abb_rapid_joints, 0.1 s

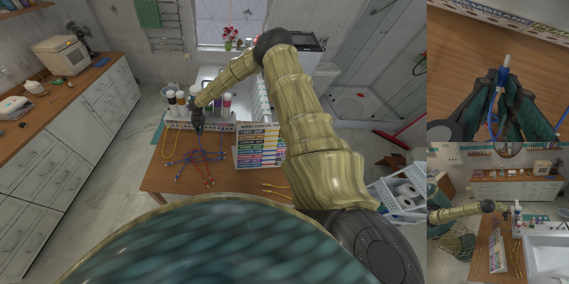R joints 105 18 33 86 -65 -42 73, 814 -147 892, 2 -2 -100, -40 -92 1, 12. Torso joints 820. Base. Head -18 52. Camera 121 -23 1661, 59 -19 -79, -31 -95 0
MoveAbsJ [105.4,18.1,32.7,85.9,-65.2,-41.9,72.9], vmax, fine, tool0;
g_MoveTo 12.5;
Set_torso [819.9];
Set_base [0.0,0.0,0.0];
Set_head [-17.9,52.0];

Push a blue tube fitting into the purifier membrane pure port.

MoveAbsJ [102.1,16.0,34.4,80.0,-63.1,-43.0,69.6], vmax, fine, tool0;
g_MoveTo 0.4;
Set_base [-0.1,0.0,0.0];
